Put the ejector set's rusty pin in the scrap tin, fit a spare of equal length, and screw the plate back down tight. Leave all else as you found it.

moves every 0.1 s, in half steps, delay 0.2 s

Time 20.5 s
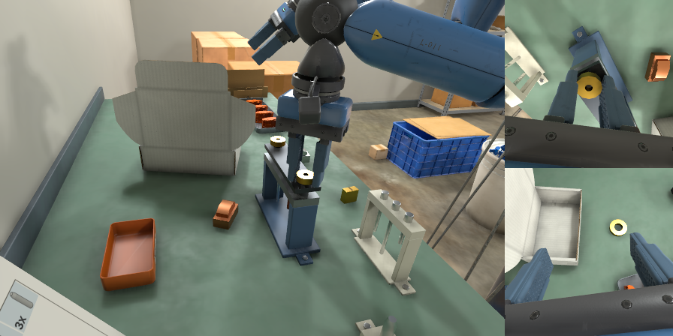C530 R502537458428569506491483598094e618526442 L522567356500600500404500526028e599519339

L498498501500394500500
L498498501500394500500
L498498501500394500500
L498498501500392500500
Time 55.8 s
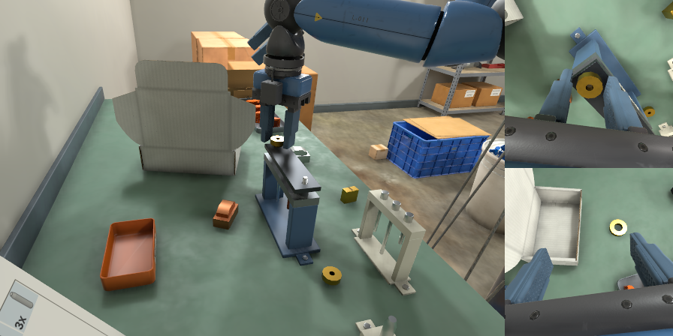C530 R502537458428569506491483598094e618526442 L514567390500600500569500427039e586508356

L502500499500606500500
L500500500500606500500
L500498500500606500500
L500498500500606500500
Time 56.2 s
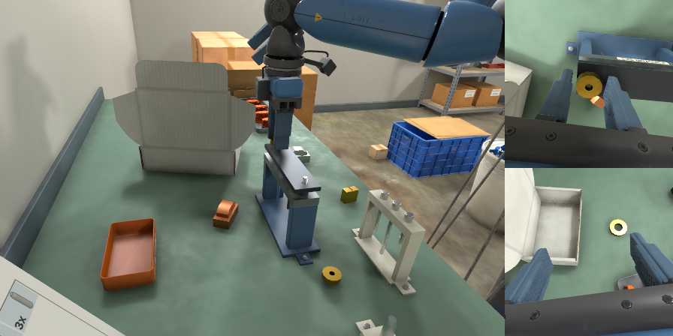C530 R502537458428569506491483598094e618526442 L514567390500600500495500400039e586508356

L500500500500606500500
L500500500500606500500
L500500500500606500500
L502500499498606501500
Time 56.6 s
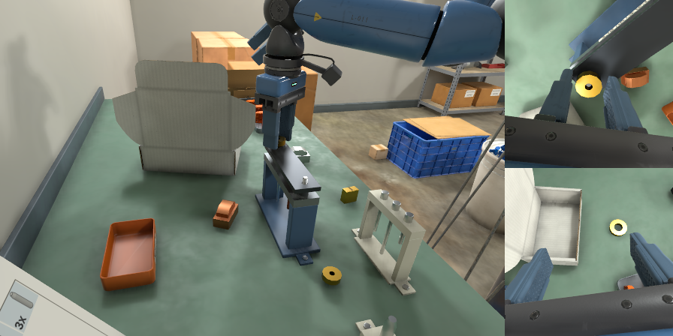C530 R502537458428569506491483598094e618526442 L514567390500600500425501434039e586508356

L502498499498606501500
L501498502500606500500
L501500502500606500500
L500500500500606500500
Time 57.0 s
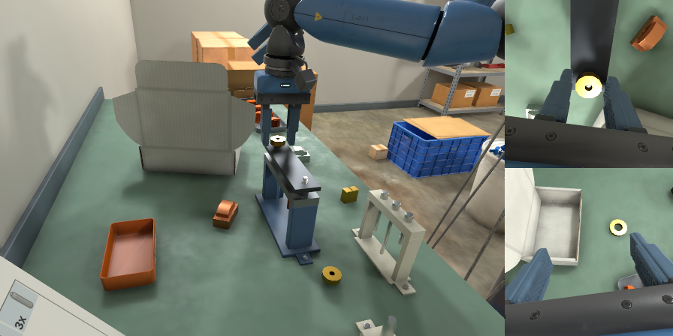C530 R502537458428569506491483598094e618526442 L514567390500600500402500519039e586508356

L500500500500606500500
L500498500500606500500
L502500499500602500483
L500500500500580500500
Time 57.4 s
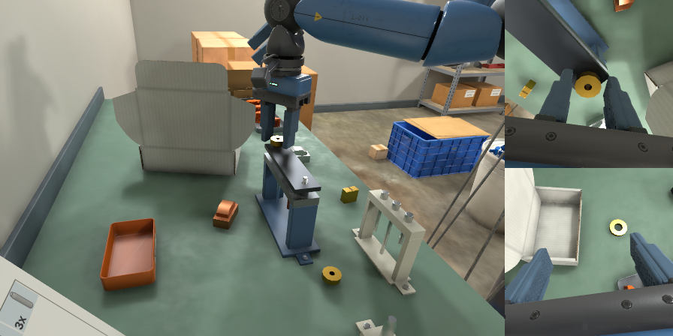C530 R502537458428569506491483598094e618526442 L514567390500600500437500578039e586508356

L500500500500552500500
L500498500500526500500
hold
hold
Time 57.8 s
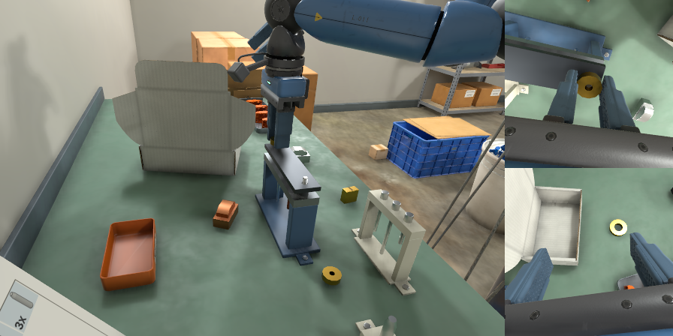C530 R502537458428569506491483598094e618526442 L514567390500600500476500597029e586508356

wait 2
L500498500500454500500
L500498500500410500500
L500498500500396500500
L500498500500394500500
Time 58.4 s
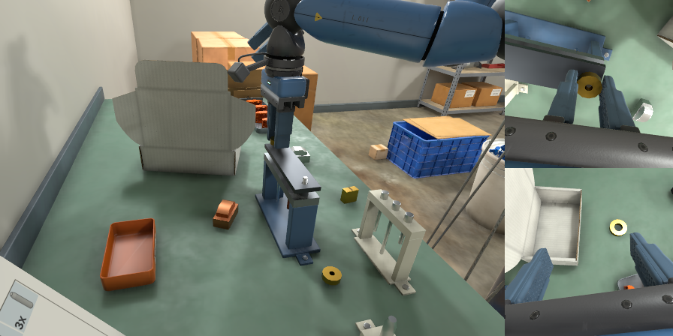C530 R502537458428569506491483598094e618526442 L514567390500600500454500589029e586508356

L500498500500394500500
L500498500500394500500
L500498500500394500500
L500498500500392500500
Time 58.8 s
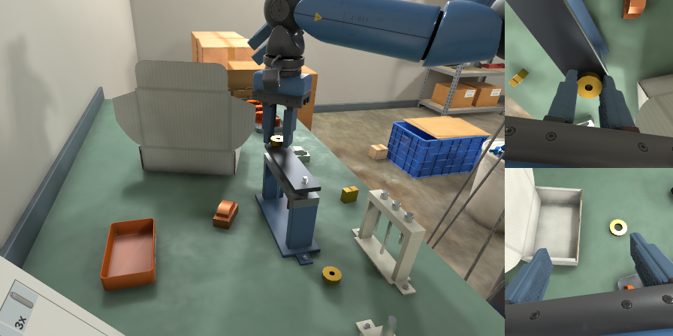C530 R502537458428569506491483598094e618526442 L514567390500600500402500520029e586508356

L500498500500392500500
L500498500498394501500
L500498500498394501500
L500498500500394500500
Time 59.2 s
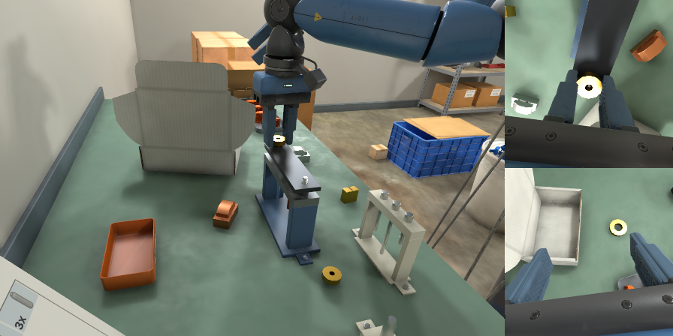C530 R502537458428569506491483598094e618526442 L514567390500600500413500451029e586508356

L500498500500394500500
L500498500500394500500
L500498500500394500500
L500498500500394500500
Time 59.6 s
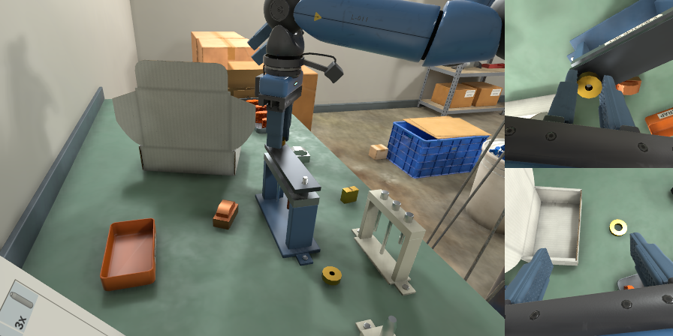C530 R502537458428569506491483598094e618526442 L514567390500600500475500403029e586508356

L500498500498394501500
L500498500498392501500
L500498500500394500500
L500498500500394500500
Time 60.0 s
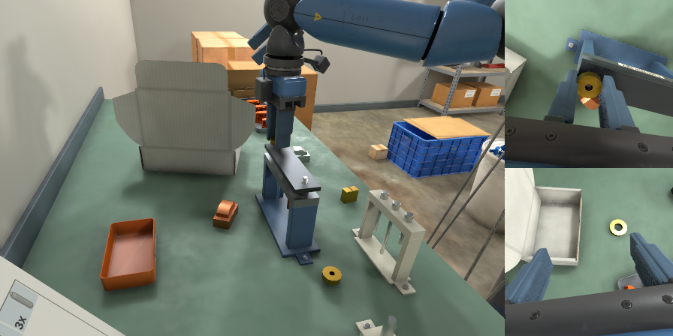C530 R502537458428569506491483598094e618526442 L514567390500600500553500415029e586508356

L500498500500394500500
L500498500500394500500
L500498500500394500500
L500498500500394500500
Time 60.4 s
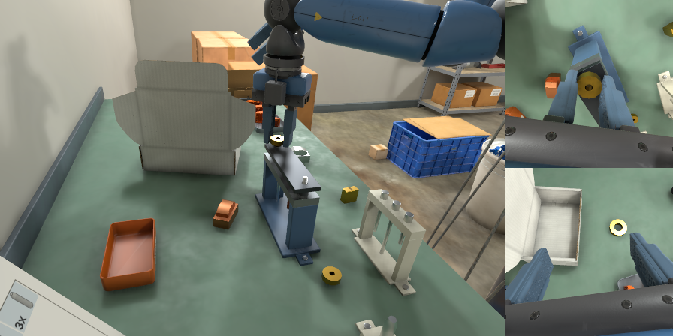C530 R502537458428569506491483598094e618526442 L514567390500600500599500489029e586508356

L498498501500394500500
L498498501500398500510
L498498501498420501500
L498498501498448501500
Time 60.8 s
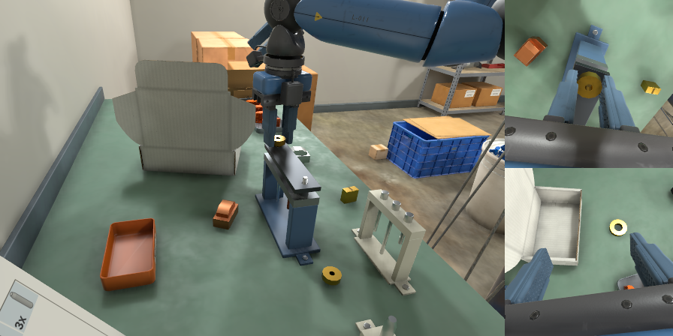C530 R502537458428569506491483598094e618526442 L514567390500600500583500556029e586508356

L500498500500474500500
hold
hold
hold
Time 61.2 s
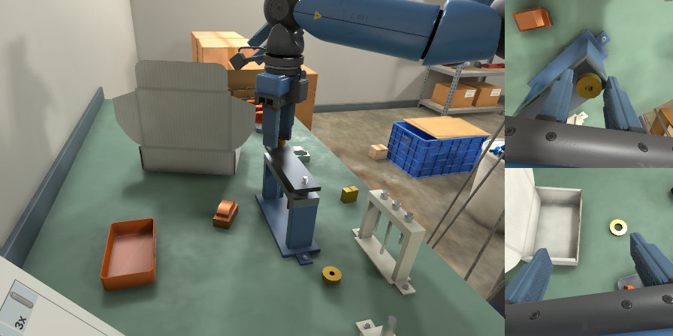C530 R502537458428569506491483598094e618526442 L514567390500600500560500580039e586508356

hold
hold
hold
L501502502
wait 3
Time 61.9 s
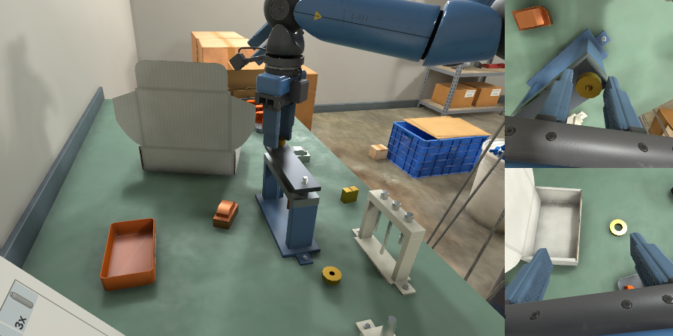C530 R502537458428569506491483598094e618526442 L514567390500600500560500580039e586508356

L502498499500544500500
L500500500500590500500
L500500500500606500500
L500498500500608500500
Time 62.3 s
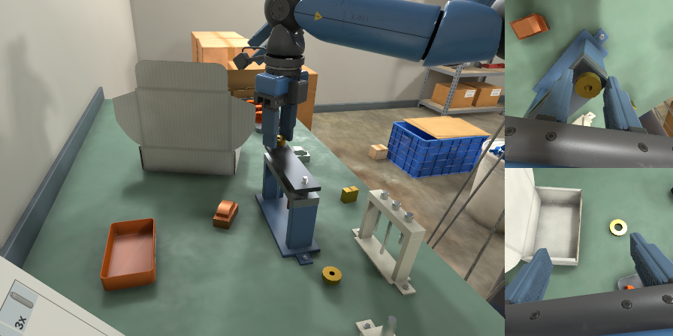C530 R502537458428569506491483598094e618526442 L514567390500600500583500556039e586508356

L502500499500608500500
L502500499500608500500
L500500500500608500500
L500498500500608500500
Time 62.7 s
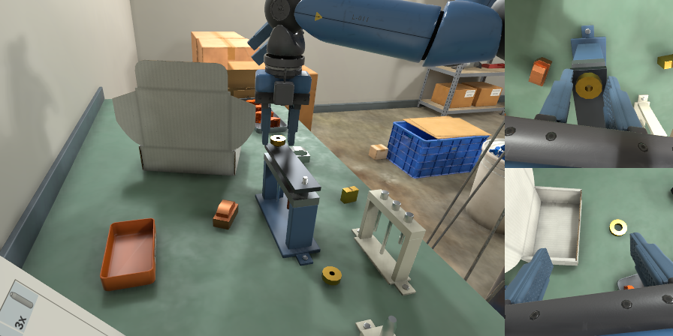C530 R502537458428569506491483598094e618526442 L514567390500600500598500478039e586508356

L500498500500606500500
L500500500499606498500
L500500500499606498500
L500500500500608500500
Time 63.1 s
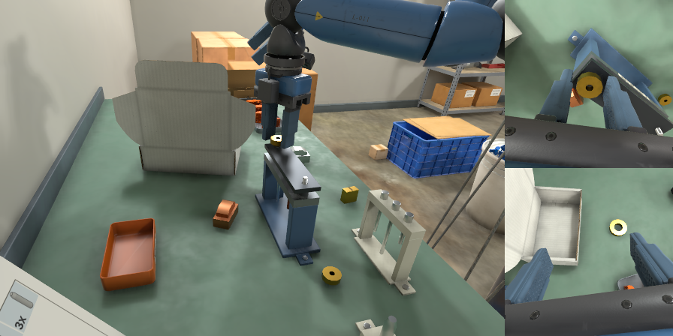C530 R502537458428569506491483598094e618526442 L514567390500600500551500414039e586508356

L502500499500608500500
L502498499500608500500
L500498500500608500500
L500500500500606500500
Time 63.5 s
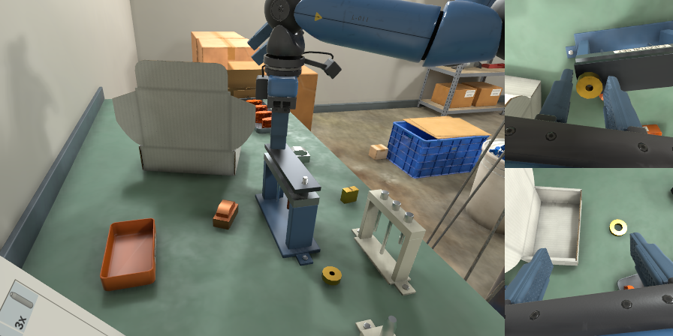C530 R502537458428569506491483598094e618526442 L514567390500600500472500404039e586508356

L500500500500606500500
L500500500499608498500
L500500500499608498500
L500498500500608500500
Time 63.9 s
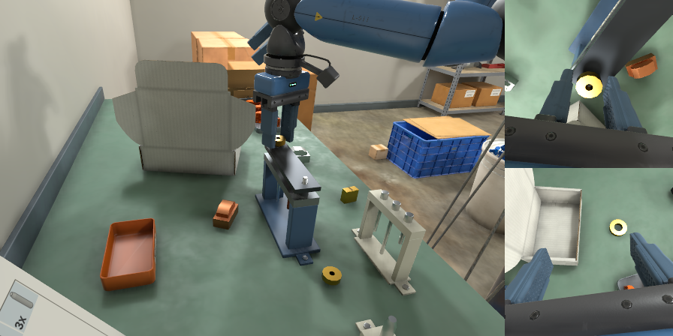C530 R502537458428569506491483598094e618526442 L514567390500600500407500464039e586508356

L502498499500608500500
L502500499500606500500
L500500500500606500500
L500500500500608500500
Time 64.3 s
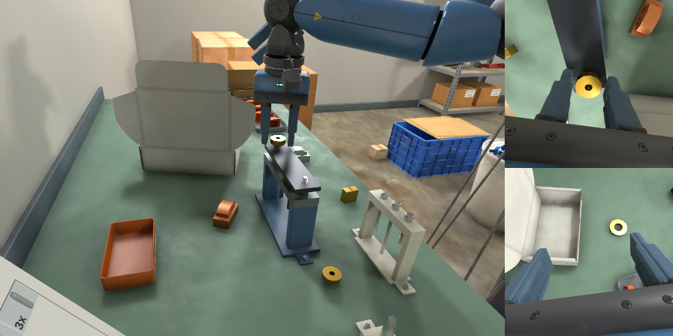C530 R502537458428569506491483598094e618526442 L514567390500600500406500533039e586508356

L500498500500608500500
L500498500500602500483
L500500500500580500500
L500500500500552500500
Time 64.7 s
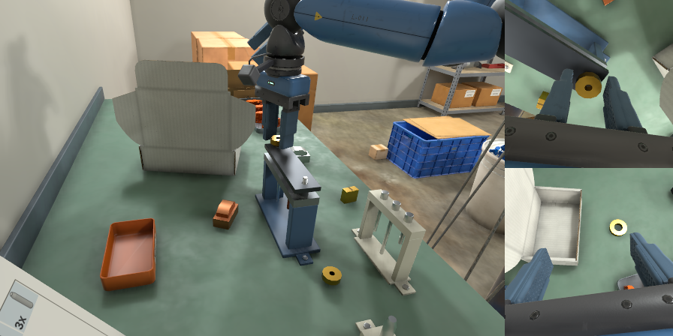C530 R502537458428569506491483598094e618526442 L514567390500600500458500591039e586508356

L500500500500526500500
L501498502
hold
hold
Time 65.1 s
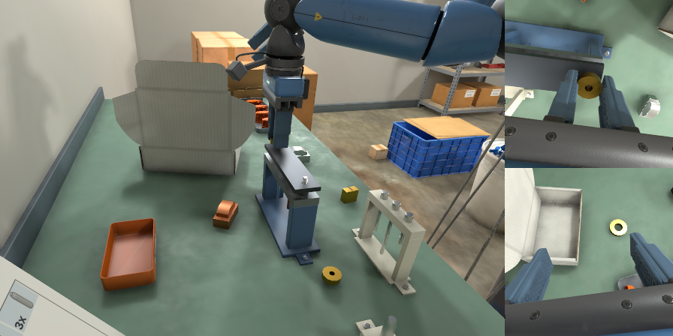C530 R502537458428569506491483598094e618526442 L514567390500600500482500598028e586508356

L501498502500500500504
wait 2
L500498500500454500500
L500498500500410500500
L501498502500394500500
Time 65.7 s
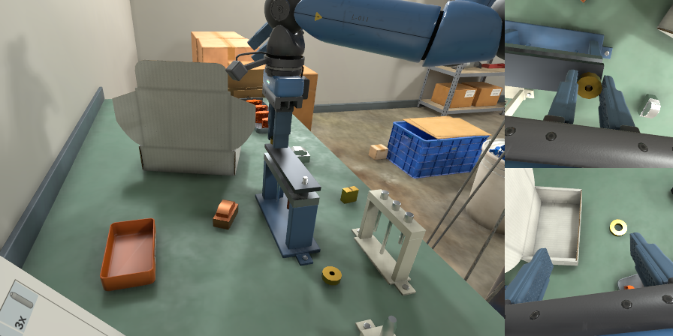C530 R502537458428569506491483598094e618526442 L514567390500600500477500597028e586508356

L501498502500392500500
L501498502501392502500
L501498502501394502500
L501498502500394500500
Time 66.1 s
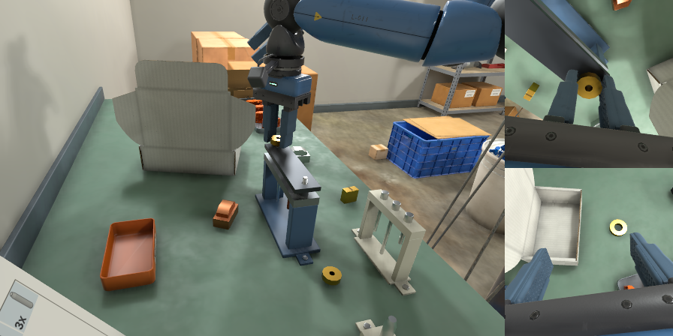C530 R502537458428569506491483598094e618526442 L514567390500600500409500542028e586508356

L501498502500392500500
L501498502500392500500
L501498502500392500500
L501498502500392500500
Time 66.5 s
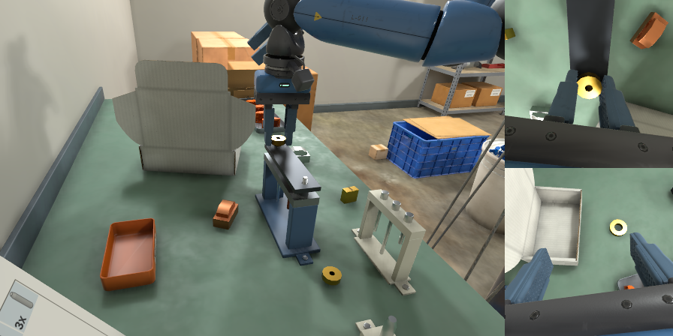C530 R502537458428569506491483598094e618526442 L514567390500600500404500473028e586508356

L501498502500394500500
L500498500498392501500
L498498501498392501500
L498498501498392501500
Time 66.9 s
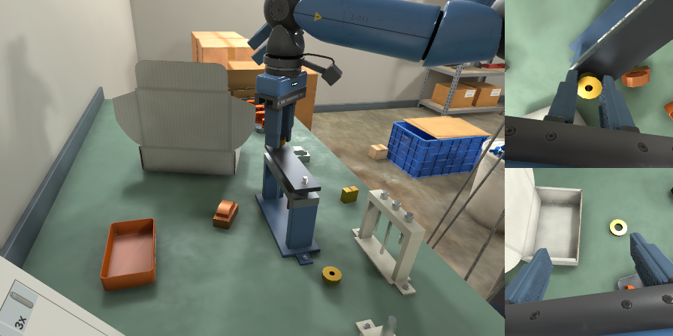C530 R502537458428569506491483598094e618526442 L514567390501600500453500412028e586508356

L498498501500392500500
L500498500500394500500
L500498500498394501500
L500498500498392501500
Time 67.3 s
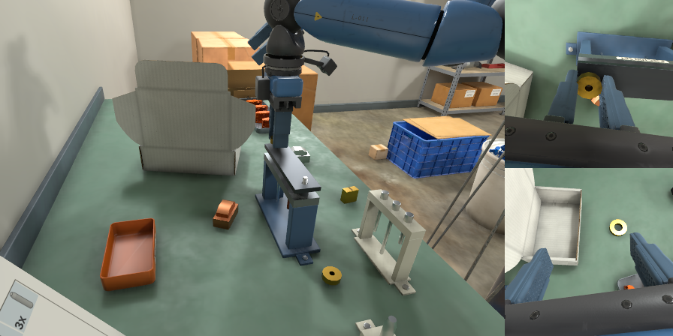C530 R502537458428569506491483598094e618526442 L514567390500600500533500406028e586508356

L500498500500392500500
L500498500500392500500
L500498500500392500500
L500498500500394500500
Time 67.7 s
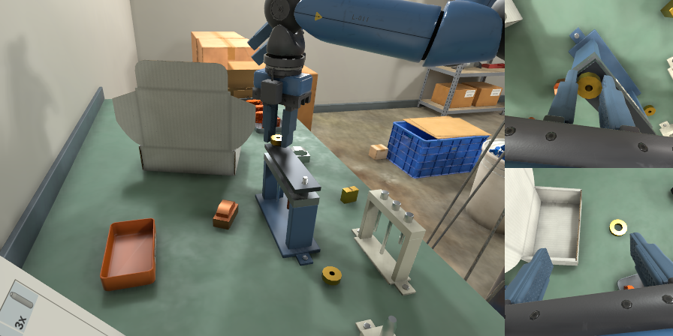C530 R502537458428569506491483598094e618526442 L514567390500600500591500459028e586508356

L500498500500392500500
L500498500500392500500
L500498500500398500511
L500498500500420500500
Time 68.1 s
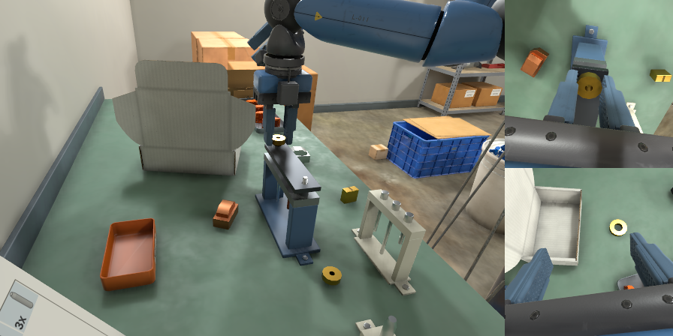C530 R502537458428569506491483598094e618526442 L514567390500600500592500538028e586508356

L500498500500448500500
L500498500500474500500
hold
hold
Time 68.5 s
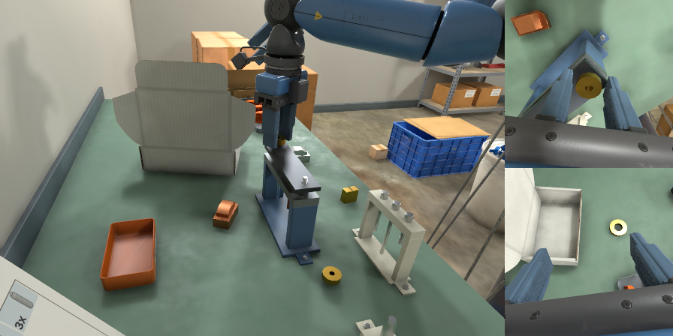C530 R502537458428569506491483598094e618526442 L514566390500600500561500579039e586508356

hold
hold
L502500499500544500500
L502500499500590500500
L500500500500606500500
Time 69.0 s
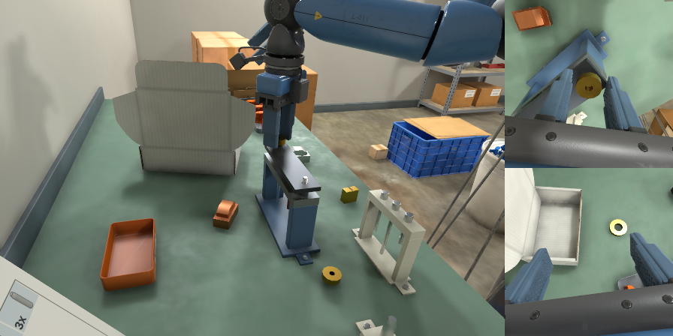C530 R502537458428569506491483598094e618526442 L514566390500600500570500571039e586508356

L501500502500606500500
L501498502500606500500
L500498500500606500500
L500500500500606500500
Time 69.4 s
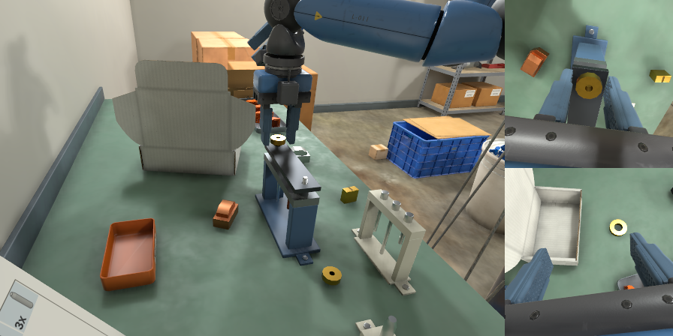C530 R502537458428569506491483598094e618526442 L514567390500600500600500499039e586508356

L500500500500606500500
L500498500500608500500
L502498499500608500500
L502500499500606500500
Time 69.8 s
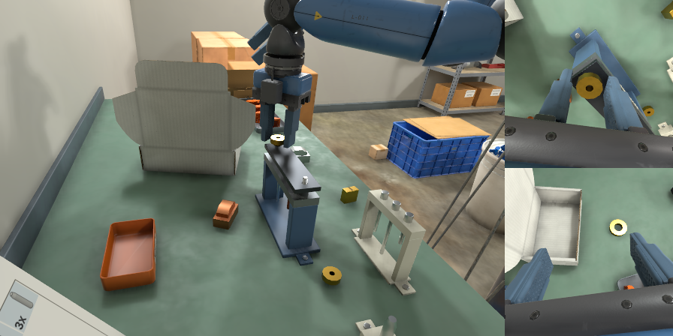C530 R502537458428569506491483598094e618526442 L514566390500600500568500427039e586508356

L500500500500606500500
L500500500500608500500
L500500500500606500500
L500500500500606500500
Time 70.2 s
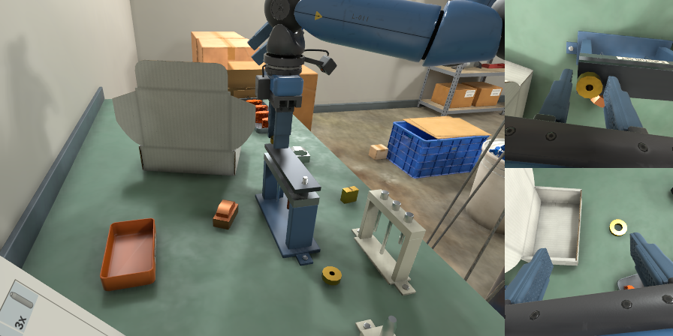C530 R502537458428569506491483598094e618526442 L514567390500600500494500400039e586508356

L500498500500606500500
L502498499500606500500
L502500499500608500500
L500500500500606500500
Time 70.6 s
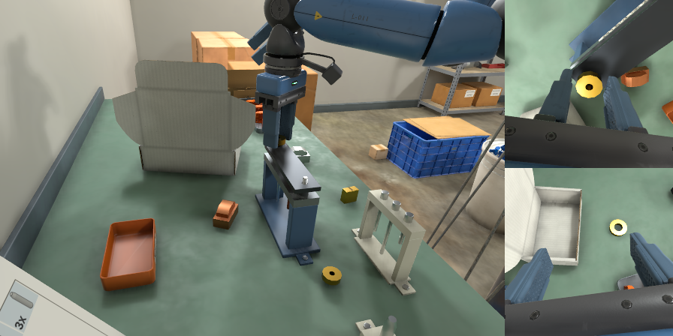C530 R502537458428569506491483598094e618526442 L514566390500600500424500435039e586508356

L500500500500606500500
L500498500500606500500
L500500500500608500500
L500500500500608500500
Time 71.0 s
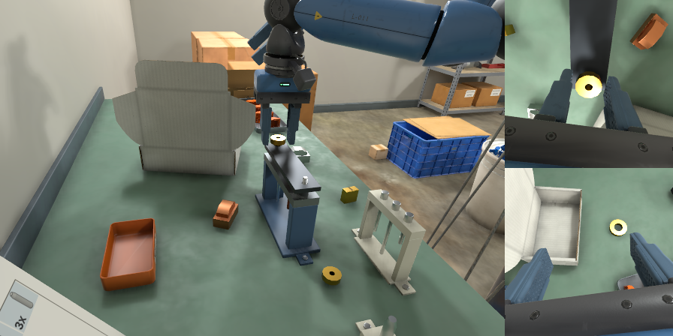C530 R502537458428569506491483598094e618526442 L514567390500600500402500521039e586508356

L500498500500606500500
L500498500500606500500
L500500500500602500482
L502500499500578500500
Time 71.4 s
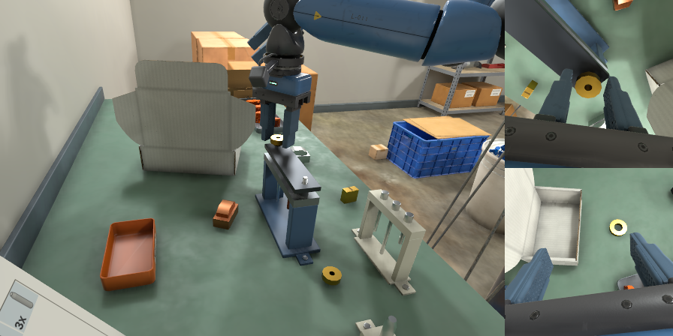C530 R502537458428569506491483598094e618526442 L514566390500600500439500580039e586508356

L500498500500552500500
L500500500500526500500
hold
hold
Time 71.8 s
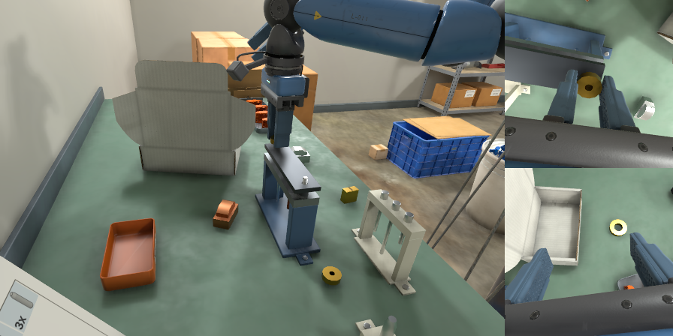C530 R502537458428569506491483598094e618526442 L514567390500600500478500598029e586508356

hold
L500500500501500502504
hold
hold
L500498500500454500500
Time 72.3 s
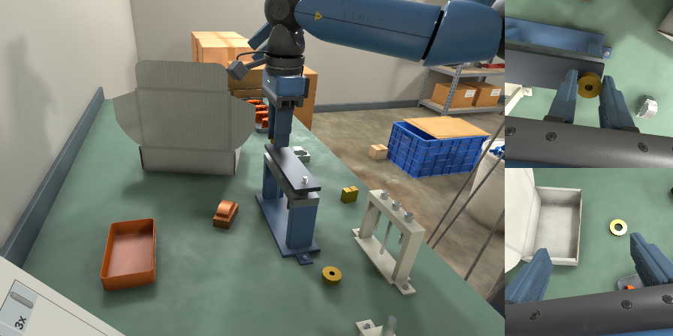C530 R502537458428569506491483598094e618526442 L514567390500600500478500598028e586508356

L500498500500410500500
L500498500500394500500
L500498500500394500500
L500498500500394500500
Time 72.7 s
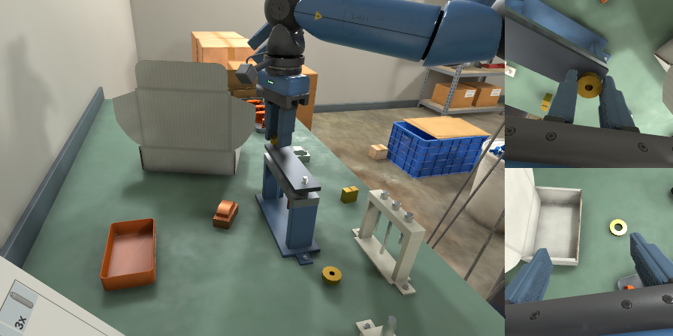C530 R502537458428569506491483598094e618526442 L514567390500600500431500573029e586508356

L500498500500394500500
L500498500500392500500
L500498500500392500500
L500498500500394500500
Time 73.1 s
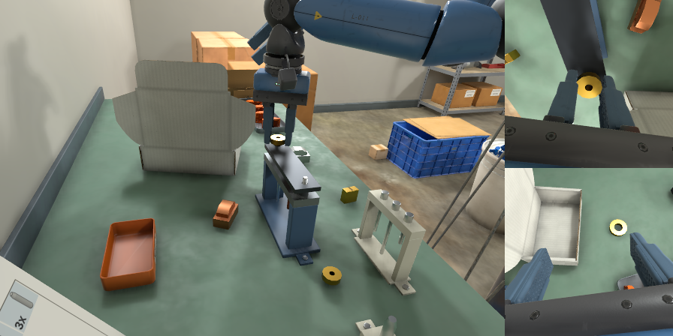C530 R502537458428569506491483598094e618526442 L514567390500600500400500501029e586508356

L500498500498394501500
L500498500498394501500
L500498500500392500500
L500498500500394500500
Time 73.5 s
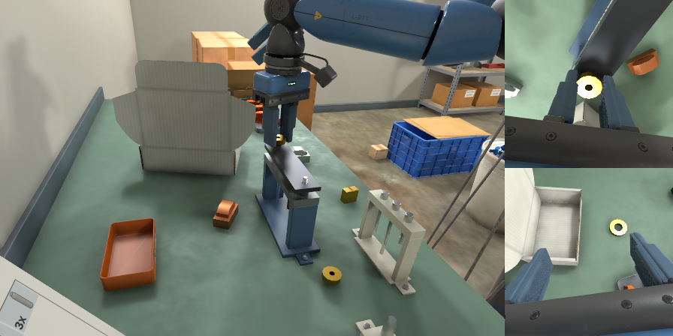C530 R502537458428569506491483598094e618526442 L514566390500600500431500428029e586508356

L500498500500394500500
L500498500500392500500
L500498500500392500500
L500498500498394501500
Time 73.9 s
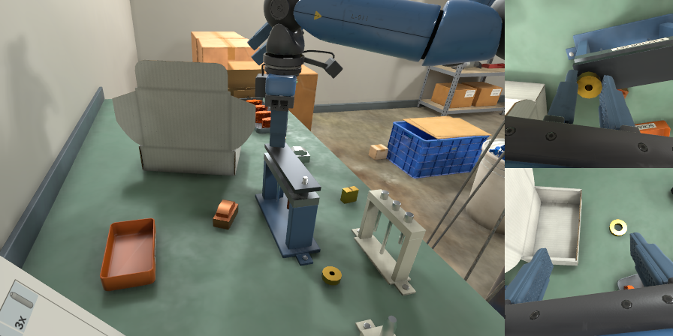C530 R502537458428569506491483598094e618526442 L514566390501600500515500401028e586508356

L500498500498394501500
L500498500500392500500
L500498500500392500500
L500498500500394500500
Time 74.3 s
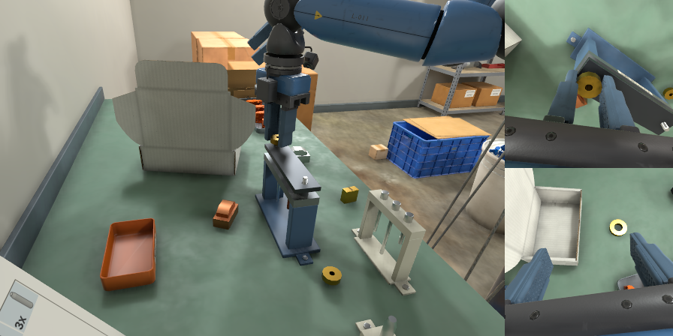C530 R502537458428569506491483598094e618526442 L514566390500600500576500434028e586508356

L500498500500394500500
L500498500500394500500
L500498500498394501500
L500498500498392501500
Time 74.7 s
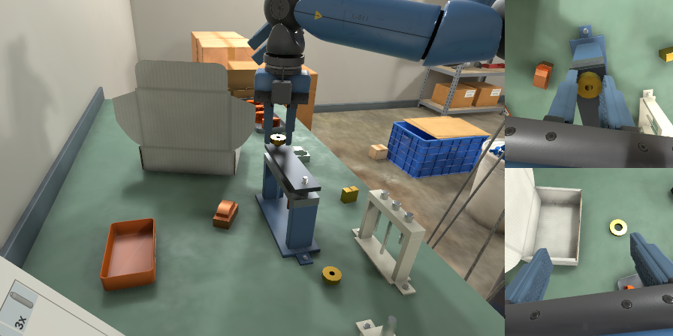C530 R502537458428569506491483598094e618526442 L514566390500600500600500509028e586508356

L500498500500398500510
L500498500501420502500
L500498500501448502500
L501500502500474500500
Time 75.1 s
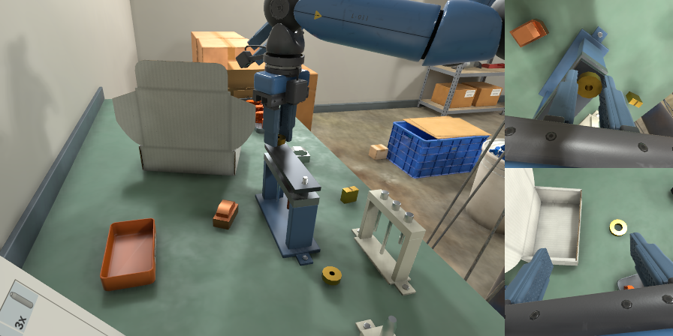C530 R502537458428569506491483598094e618526442 L514566390500600500569500573034e586508356

hold
hold
hold
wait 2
L502500499500544500500
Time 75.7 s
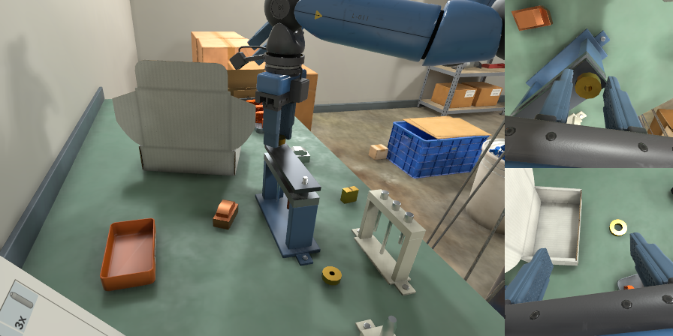C530 R502537458428569506491483598094e618526442 L514566390500600500560500580038e586508356

L502500499500588500500
L500498500500602500500
L500498500500604500500
L500500500500606500500
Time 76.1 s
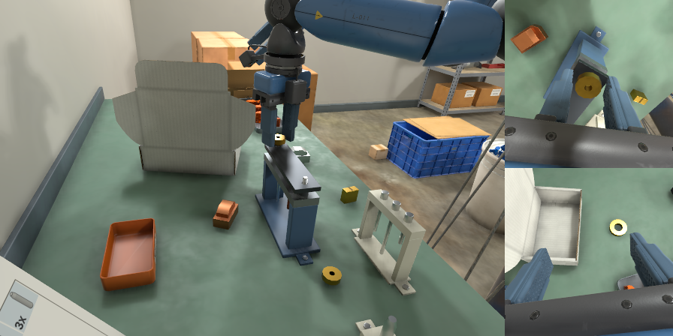C530 R502537458428569506491483598094e618526442 L514566390500600500592500540038e586508356

L500500500500606500500
L500500500500604500500
L500498500500604500500
L502498499500604500500
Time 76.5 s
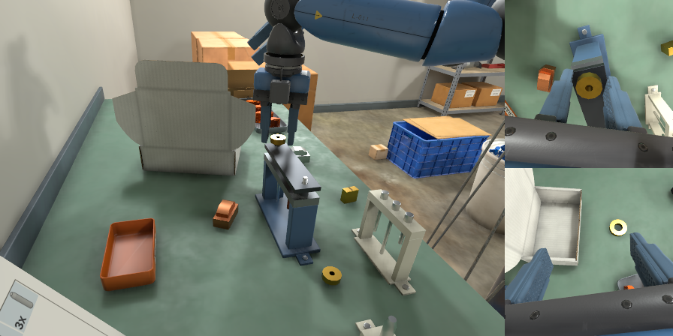C530 R502537458428569506491483598094e618526442 L514566390500600500593500462038e586508356

L500498500500604500500
L500500500500604500500
L500500500500606500500
L502500499500606500500
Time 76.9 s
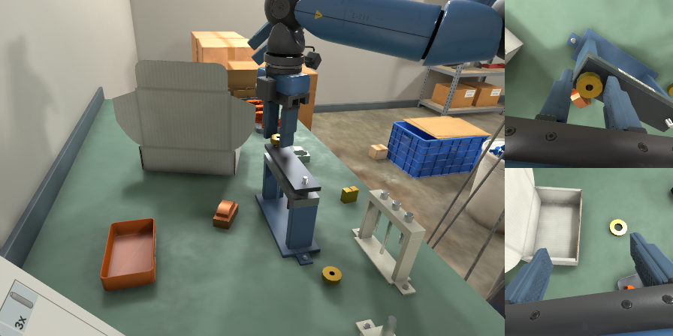C530 R502537458428569506491483598094e618526442 L514566390500600500538500408038e586508356

L502500499500604500500
L500500500500604500500
L500500500500604500500
L500498500500604500500
